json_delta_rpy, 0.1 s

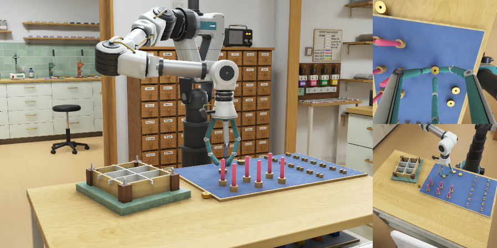R 470 -256 807, 0 0 -100, -84 54 1, 25, tips 0 -19 199, 16 10 199, -16 10 199. Base. Camera 1464 -1134 1145, -80 58 -16, 59 81 0

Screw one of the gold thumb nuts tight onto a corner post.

{"arm": {"position": {"x": 0.0, "y": 0.3, "z": -0.2}}}
